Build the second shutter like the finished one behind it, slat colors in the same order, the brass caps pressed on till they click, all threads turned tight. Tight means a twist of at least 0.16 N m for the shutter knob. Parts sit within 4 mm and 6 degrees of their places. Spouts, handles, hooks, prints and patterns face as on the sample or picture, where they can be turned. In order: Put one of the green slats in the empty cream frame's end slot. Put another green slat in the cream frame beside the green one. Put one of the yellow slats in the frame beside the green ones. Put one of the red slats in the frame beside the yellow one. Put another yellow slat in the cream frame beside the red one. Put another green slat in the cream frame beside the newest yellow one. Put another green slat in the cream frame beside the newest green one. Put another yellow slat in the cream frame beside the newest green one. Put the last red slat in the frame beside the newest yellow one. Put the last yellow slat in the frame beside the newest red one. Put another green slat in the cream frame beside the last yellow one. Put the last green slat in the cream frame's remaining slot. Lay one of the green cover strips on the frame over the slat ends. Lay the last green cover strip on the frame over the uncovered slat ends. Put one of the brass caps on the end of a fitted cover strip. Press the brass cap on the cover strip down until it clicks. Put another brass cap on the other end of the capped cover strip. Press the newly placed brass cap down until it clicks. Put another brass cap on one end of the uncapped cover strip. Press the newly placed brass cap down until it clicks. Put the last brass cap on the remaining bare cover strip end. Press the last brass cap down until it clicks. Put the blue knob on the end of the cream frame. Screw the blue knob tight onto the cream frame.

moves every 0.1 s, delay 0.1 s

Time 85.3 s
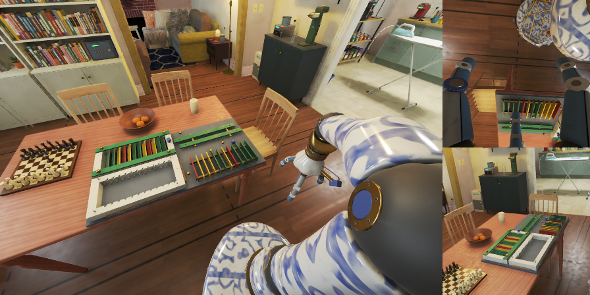C548 R567631327500600500400500505142t500418647i571541647m429541647e536536258 E503548

hold
B502501504
B506504516
B512507532
B518511546
B522514557
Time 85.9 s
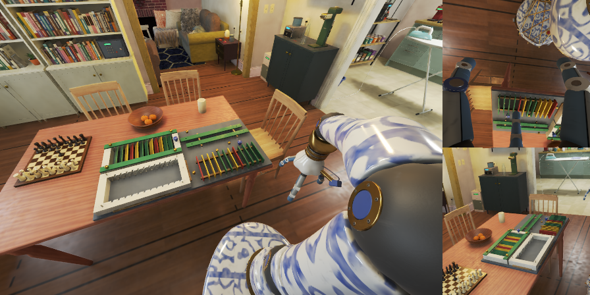C548 R567631327500600501400500505142t500418647i571541647m429541647e537536258 E503548

B525516565
B526517571
B526517571
B525516566
B523515559
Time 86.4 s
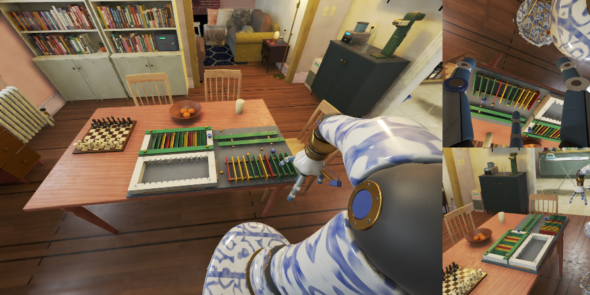C548 R567631327500600500400500505142t500418647i571541647m429541647e538536257 E503548

B519512549
B513508536
B507504520
hold
hold
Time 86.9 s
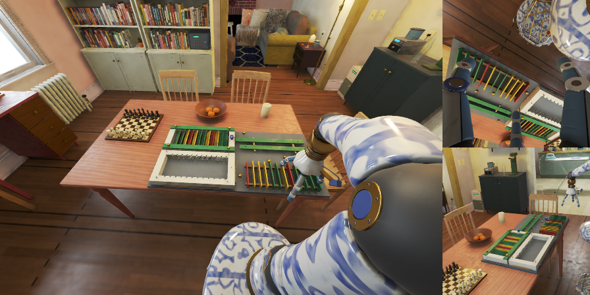C548 R567631326500600500400500505142t500418647i571541647m429541647e537536258 E503548

hold
hold
E500501
E496513
E491531
E487542
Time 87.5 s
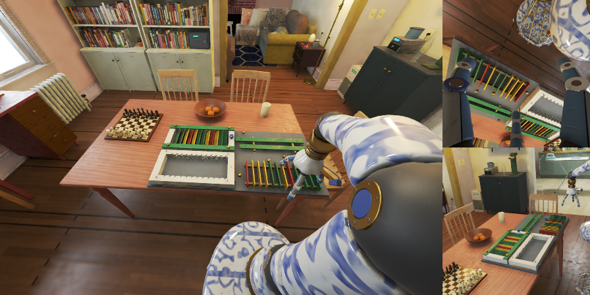C548 R567631327500600500400500504142t500418647i571541647m429541647e536535259 E503548

E489536
hold
hold
hold
hold
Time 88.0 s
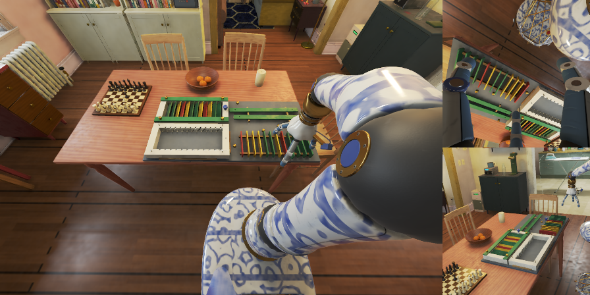C557 R562628332500600500400500500142t500418647i571541647m429541647e535532262 E500557

hold
hold
R500502502500504500500t500502500i499499500m501499500
R500504504500508500500t500507500i494497500m506497500
R501506507500513500500t500512500i490494500m510494500
R501507509500517500500t500511500i490495500m510495500
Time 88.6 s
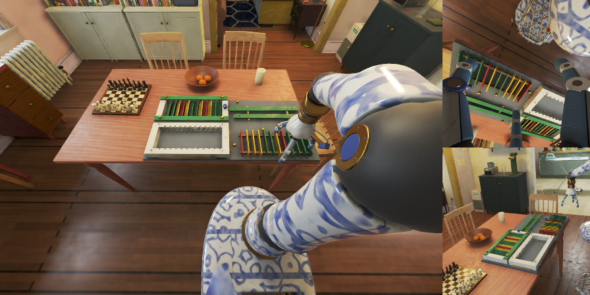C557 R562629333500600500400500508137t500423647i567538647m433538647e535532263 E500557

R501508510500519500500t500508499i491495499m509495499
R501508510500519500500t500506500i491495500m509495500
R501508509500519500500t500505500i491494500m509494500
R501508509501519500500t500506500i490494500m510494500
R501509510501519500500t500507500i490494500m510494500
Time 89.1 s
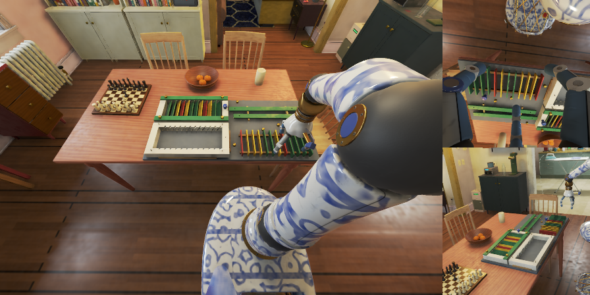C557 R563634338500600500409500542106t500436647i551530647m449530647e538533270 E500557

R501509510500519500500t500508500i490494500m510494500
R501508510500518500500t500508500i490494500m510494500
R501508509500518499500t500508500i490494500m510494500
R501508509500519499500t500508500i489494500m511494500
R501508510500519500500t500508500i489494500m511494500
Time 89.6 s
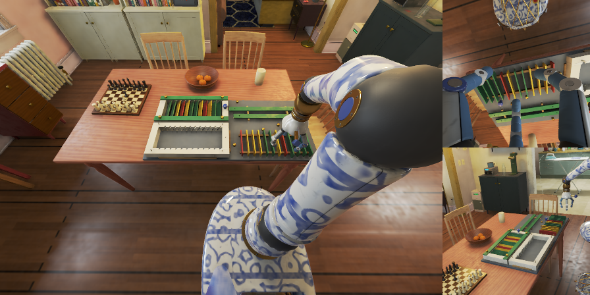C557 R563638343501600500430500571074t500449647i536521647m464521647e541534276 E500557

R501509510501519500500t500511500i489494500m511494500
R501509509501519500500t500512500i489494500m511494500
R501508509500518500500t500512500i489494500m511494500
R501508510500518500500t500512500i495497500m505497500
R501508510500519500500t500512500i495497500m505497500
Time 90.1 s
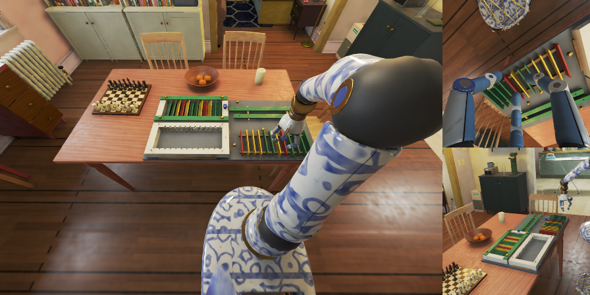C557 R564643349500600500459500591038t500465647i520512647m480512647e543535283 E500557

R501508509500519500500t500512500
R501508509501519500500t500503499i494496498m506497498
R501509510501519500500t500510495i485491492m515491492
R501508510500519500500t500504500i500500499m500499500
R501508509500519500500t500506499i495497498m505497498
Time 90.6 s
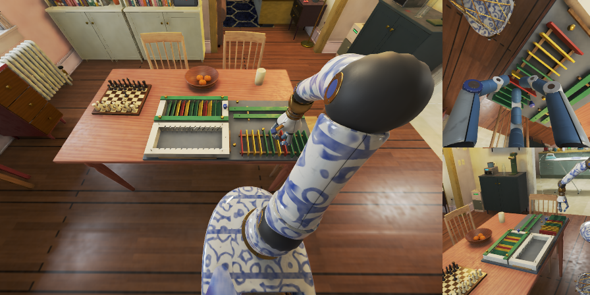C557 R564648354500600500495500600012t500480644i510505643m490506643e545538290 E500557

R501509509500518499500t500509497i491495495m509495495
R501508510500518499500t500498501i504503502m496503502
R501508510500519500500t500496503i509505504m491505504
R501508509501519500500m491506504
R501509509501519500500
